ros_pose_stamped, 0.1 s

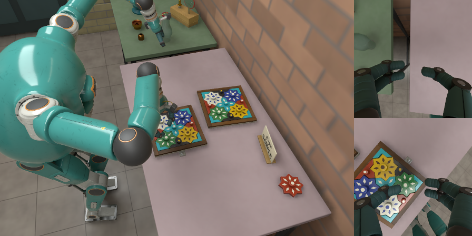R 433 -189 944, 18 -29 -94, -64 -76 11, 43, tips 0 -31 130, 12 29 131, -12 29 131. L 477 335 965, 30 15 -94, 10 -99 -12, 30, tips 0 24 129, 12 -23 131, -12 -23 130. Camera 386 -784 1742, 9 63 -77, 99 -14 1
right_pose: {position: {x: 0.4330, y: -0.1890, z: 0.9435}, orientation: {x: 0.928, y: -0.329, z: 0.136, w: 0.109}}
right_gripper: {position: 0.0429}
right_thumb: {thumb_x: 0.0000, thumb_y: -0.0307, thumb_z: 0.1304}
right_index: {index_x: 0.0115, index_y: 0.0293, index_z: 0.1310}
right_middle: {middle_x: -0.0115, middle_y: 0.0293, middle_z: 0.1311}
left_pose: {position: {x: 0.4774, y: 0.3345, z: 0.9650}, orientation: {x: -0.985, y: -0.042, z: -0.155, w: 0.069}}
left_gripper: {position: 0.0301}
left_thumb: {thumb_x: 0.0000, thumb_y: 0.0242, thumb_z: 0.1293}
left_index: {index_x: 0.0115, index_y: -0.0230, index_z: 0.1305}
left_middle: {middle_x: -0.0115, middle_y: -0.0229, middle_z: 0.1302}

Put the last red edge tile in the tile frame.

right_pose: {position: {x: 0.4535, y: -0.2316, z: 0.9672}, orientation: {x: 0.956, y: -0.240, z: 0.143, w: 0.094}}
right_gripper: {position: 0.0499}
right_thumb: {thumb_x: 0.0000, thumb_y: -0.0339, thumb_z: 0.1305}
right_index: {index_x: 0.0115, index_y: 0.0331, index_z: 0.1315}
right_middle: {middle_x: -0.0115, middle_y: 0.0329, middle_z: 0.1316}
left_pose: {position: {x: 0.4774, y: 0.3346, z: 0.9648}, orientation: {x: -0.985, y: -0.042, z: -0.155, w: 0.070}}
left_gripper: {position: 0.0299}
left_index: {index_x: 0.0115, index_y: -0.0225, index_z: 0.1304}
left_middle: {middle_x: -0.0115, middle_y: -0.0229, middle_z: 0.1300}
